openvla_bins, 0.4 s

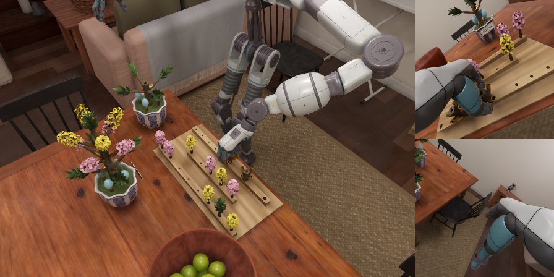R -487 -641 1550, 1 65 76, -75 51 -42, 119, tips 21 -14 152, 30 130 154, 6 130 155. L 91 75 1290, 1 65 76, 80 -46 39, 31, tips 21 -22 153, 22 -94 155, 9 -55 93. Base. Camera 1866, -1 -65 -76

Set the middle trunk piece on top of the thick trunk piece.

128 128 128 128 128 128 255 128 128 128 128 128 128 128 128 128 128 128 128 128 128 128 49 128 124 128 129 133 128 128 128 128 128 128 128
